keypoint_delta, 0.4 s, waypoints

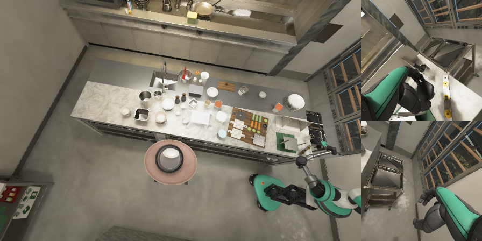R 2063 1571 168, 0 100 -1, 66 1 75, 43, tips 15 18 124, 24 76 125, 6 76 125, -10 41 66, -21 39 60. L 1734 1698 376, -1 100 0, -44 -1 -90, 48, tips 15 -13 125, 24 -76 125, 6 -75 125, -10 -43 55, -22 -42 51. Base. Camera 1925, 5 93 37, 100 -5 0

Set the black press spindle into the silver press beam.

R500499500496501497502501504t500500500i500500500m500500500r500500500l500500500 L502595495511501515499500488t502477497i499511498m499510498r500501500l500500500 B500500500
